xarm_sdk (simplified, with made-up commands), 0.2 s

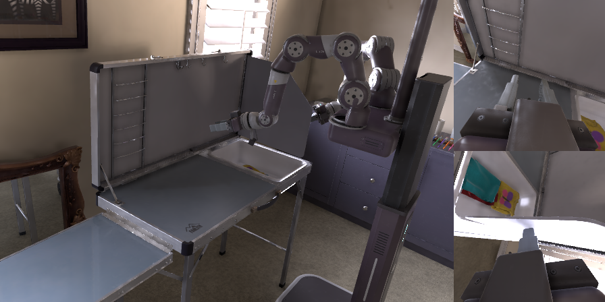R 419 -281 998, 64 58 -50, 39 32 87, 0. L 532 317 1067, 91 19 -37, 20 -98 -1, 42. Base. Camera -345 1554 1580, 51 -77 -37, -81 -58 11
right.set_servo_cartesian([418.9, -280.8, 998.0, 120.1, -1.0, 131.3])
right.set_gripper_position(0)
left.set_servo_cartesian([531.9, 317.0, 1066.7, -178.8, -68.0, 10.3])
left.set_gripper_position(379)
base.move(0.0, 0.0, 0.0)

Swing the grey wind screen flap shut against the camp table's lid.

right.set_servo_cartesian([419.2, -277.5, 998.5, 120.1, -1.0, 131.4])
left.set_servo_cartesian([531.7, 317.0, 1066.7, -178.8, -68.0, 10.2])
